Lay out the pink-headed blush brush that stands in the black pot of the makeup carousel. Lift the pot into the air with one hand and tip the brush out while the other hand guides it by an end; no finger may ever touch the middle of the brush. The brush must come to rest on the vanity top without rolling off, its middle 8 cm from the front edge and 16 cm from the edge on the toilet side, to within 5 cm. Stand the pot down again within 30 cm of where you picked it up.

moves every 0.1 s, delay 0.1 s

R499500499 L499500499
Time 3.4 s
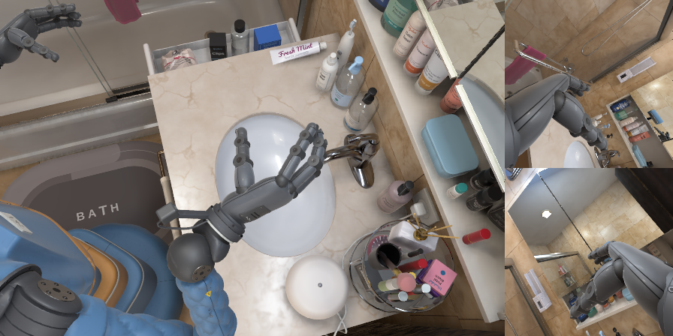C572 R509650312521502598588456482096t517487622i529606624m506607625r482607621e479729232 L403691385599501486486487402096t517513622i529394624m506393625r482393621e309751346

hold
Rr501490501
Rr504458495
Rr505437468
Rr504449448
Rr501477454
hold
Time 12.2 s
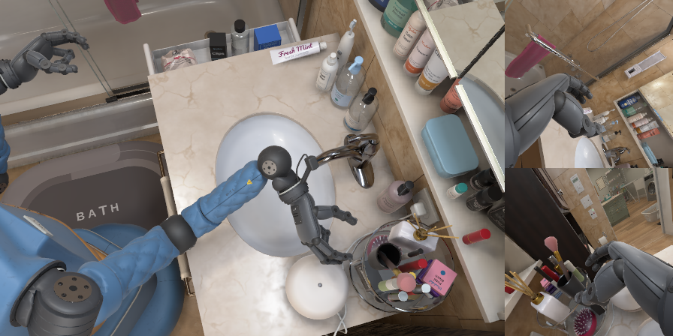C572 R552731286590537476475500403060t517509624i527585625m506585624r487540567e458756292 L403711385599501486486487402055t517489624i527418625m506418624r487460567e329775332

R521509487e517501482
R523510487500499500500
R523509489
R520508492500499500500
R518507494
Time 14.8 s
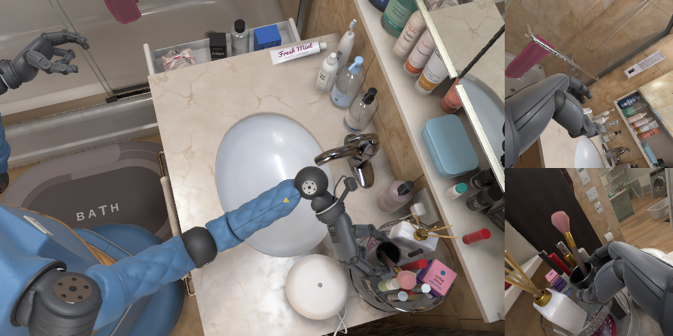C572 R571737279590537478476500403044t516515623i526576625m506575624r487540563e469752285 L404711384599502485486488402055t517489624i527418625m506418624r487460567e329775333

R497479500r500500497 L515502493506505503500e487497520
R492476501i499487498m500488497r500500497 L520502492508507504500e487494525
R482478504 L523502491509507505500e489491528
R471485507t503525495r500501497 L524502490510507505500e491489530
R463492508 L524502489510508506500e493487531
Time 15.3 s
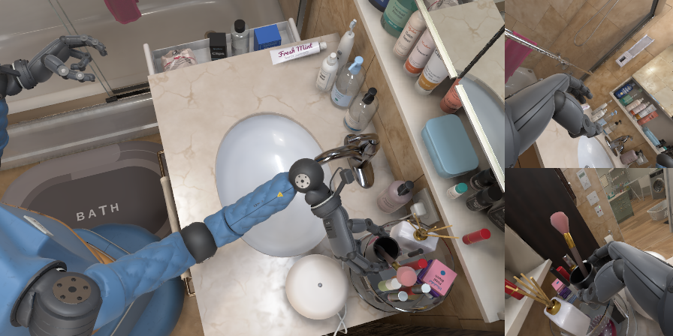C572 R563726281590537478477500403043t516515624i526576625m506575624r487541559e468752288 L416713380596513475474502403055t517489624i527418625m506418624r487460567e323771346

R462498508497497500500 L524502489509508506500e496484531
R469501506493492501500r500501499e479522488 L524502489509508505500e498482530
R475502505491489501500e486523477 L524503490510508505500e502483527
R478503505490487501500e488521473 L525502490510507505500e507483523
R478503506490487502500e488519474 L525502489509507506500e510482521
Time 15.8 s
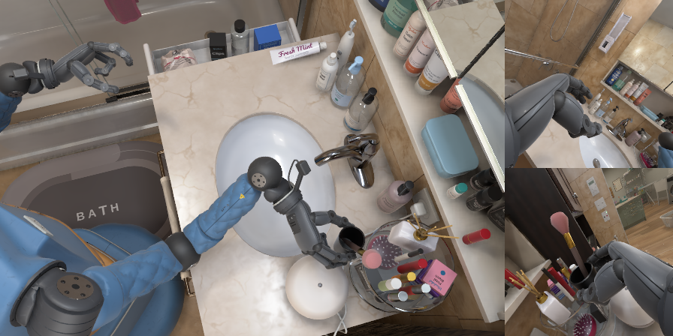C572 R547727285592537488492487401043t516515624i526576625m506575625r487542557e457764280 L430715374589528465460515410055t517489624i527418625m506418624r487460567e323762361

R478504507490487502500e491516472 L524502489509508506500e513482518
R479505509490487501500e492514471 L524503490510508505500e516484514
R479506509490488501500e490512475 L525502489510508505500e516482514
R479507510490488502500 L525502488509507505500e515476519
R480508511490487502500 L525502489509507505500e513472521
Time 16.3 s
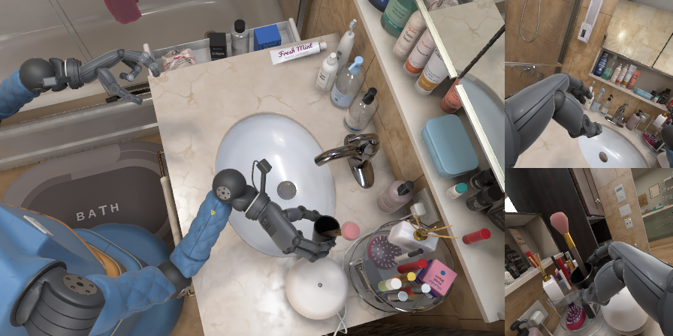C572 R537729290592539502514470406043t516515624i526576625m506574625r487542557e453770268 L443716368580543459446525420055t517489624i527418625m506418624r487460567e330754368

R480508512490487501500 L525502490510507506500e514469520
R480508512490487501500 L525502489510508506500e516470516
R481509512490487502500t504525495r500501499 L524502489509508505500e519475510
R481509512490488502500 L524502489509507505500e522478505
R481509513490488501500 L525502488510507506500
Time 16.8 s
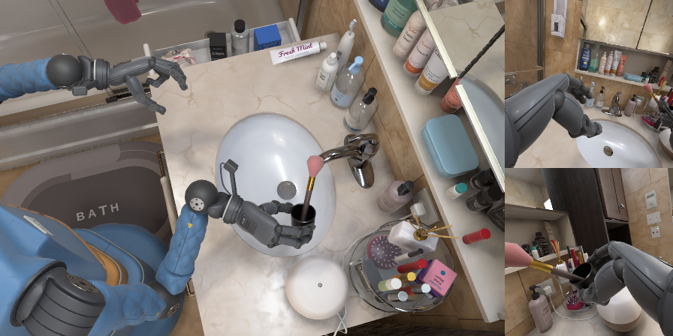C572 R525735298588544517540453421043t517515624i526576625m506574624r486543556e445775255 L458718362568560457431532435055t517489624i527418625m506418624r487460567e341736378

R481510514490487501500 L525502488510507505500
R481511514490487502500 L525502488509507505500
R482511515490487502500e488503487 L525502489509508505500
R482511515491487502500e490502488 L525502489510508505500
R482511515491487502500 L524503489510507505500
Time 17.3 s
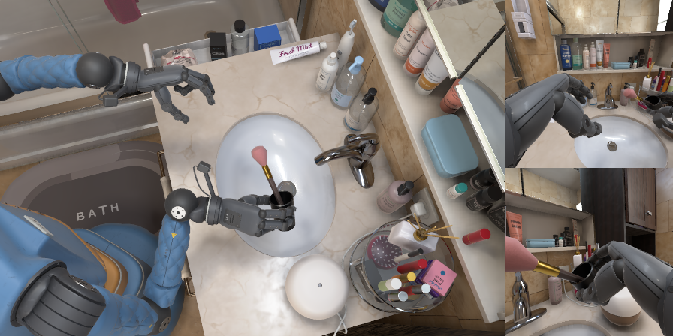C572 R515741307580552529558441444043t517515624i526576625m506574624r486543556e439777247 L472720356554574461419534453055t517489624i527418625m506418624r487460567e355724376

R483510515491488501500 L522502489509506505500e522471494
R484509514491489501500 L520502490507506504500e518468495
R486508512493490501500 L515501493506504503500e515473495
R489507508495493501500 L510501494504503502500e511482495
R493504505496496501500 L506501496503502502500e508488496
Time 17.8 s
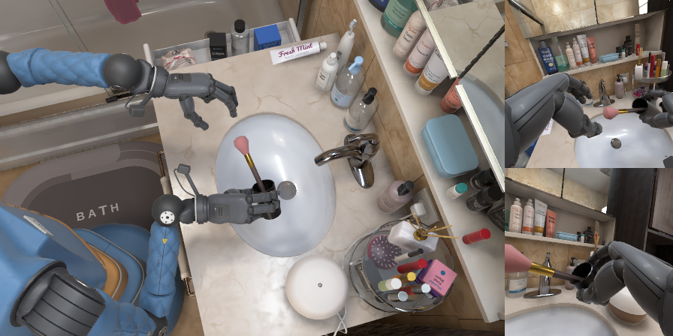C572 R507746315573558536568436465043t517515624i526576625m506574624r486543556e439776241 L482721352545583466412533465055t517489624i527418625m506418624r487460567e365710373

R496502503498497500500 L503500499e504491498
L501500499e501494500
hold
hold
hold
L500505496e501497500
